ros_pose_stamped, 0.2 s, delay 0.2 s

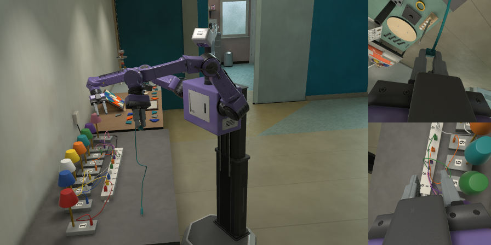R 532 -469 1116, 6 64 -77, 99 -15 -5, 41. L 598 248 1277, 21 53 -82, -97 4 -23, 16. Base. Camera 1105 1406 1757, -49 -79 -36, -84 54 -4
right_pose: {position: {x: 0.5318, y: -0.4687, z: 1.1159}, orientation: {x: -0.719, y: -0.605, z: -0.243, w: 0.240}}
right_gripper: {position: 0.0405}
left_pose: {position: {x: 0.5982, y: 0.2484, z: 1.2774}, orientation: {x: -0.685, y: 0.665, z: 0.114, w: 0.276}}
left_gripper: {position: 0.0157}
base: {forward: 0.0000, left: 0.0000, turn_left: 0.000}

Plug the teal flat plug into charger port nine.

right_pose: {position: {x: 0.5318, y: -0.4686, z: 1.1160}, orientation: {x: -0.719, y: -0.605, z: -0.243, w: 0.240}}
left_pose: {position: {x: 0.5826, y: 0.1997, z: 1.3847}, orientation: {x: -0.678, y: 0.700, z: 0.049, w: 0.220}}
left_gripper: {position: 0.0000}
base: {forward: 0.0000, left: 0.0000, turn_left: -0.001}
